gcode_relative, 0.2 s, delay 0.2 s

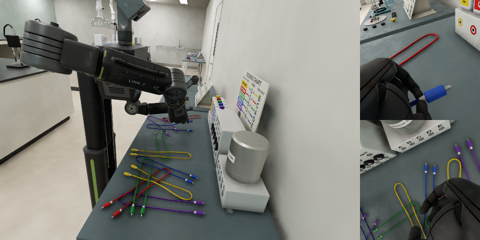R 328 -254 364, -24 92 -32, 43 -19 -88, 11, tips 14 23 91, 15 56 92, 5 37 62, -8 34 55, -18 33 50. L 393 341 48, 45 3 -89, 9 -100 0, 0, tips 14 -32 90, 16 -46 91, 5 -38 53, -9 -36 47, -18 -35 43. Base. Camera 353 -918 628, -2 91 -41, 99 6 9

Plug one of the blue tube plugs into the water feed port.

T2 G91 G1 X38.5 Y15.5 Z7.8 A-5.2 B1.5 C-2.1 S0.0
T2 M100 (index) -0.3 1.0 -0.4
